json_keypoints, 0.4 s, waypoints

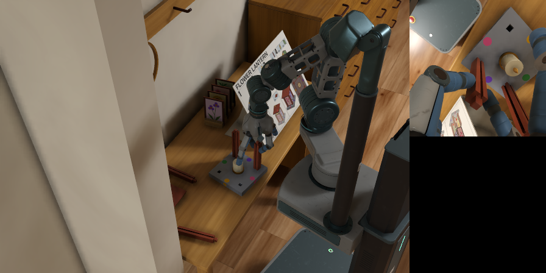R 327 62 938, 0 0 -100, 100 -5 0, 15, tips 0 -18 157, 97 0 156, 0 16 157, -98 0 156. Base. Camera -423 1075 2224, 51 -51 -70, -74 -67 -6
{"arm": {"points": [327.7, 61.7, 1058.4, 309.9, 62.5, 938.5, 344.9, 60.8, 938.4], "thumb": [0.0, -17.8, 156.5], "index": [97.3, 0.0, 155.5], "middle": [0.0, 16.3, 156.7], "ring": [-97.7, 0.0, 156.0]}, "base": [0.0, 0.0, 0.000]}

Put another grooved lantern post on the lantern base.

{"arm": {"points": [327.7, 61.6, 1054.4, 308.6, 62.6, 934.4, 346.2, 60.7, 934.3], "thumb": [0.0, -20.4, 156.5], "index": [96.9, 0.0, 155.7], "middle": [0.0, 18.5, 156.8], "ring": [-97.3, 0.0, 156.2]}}
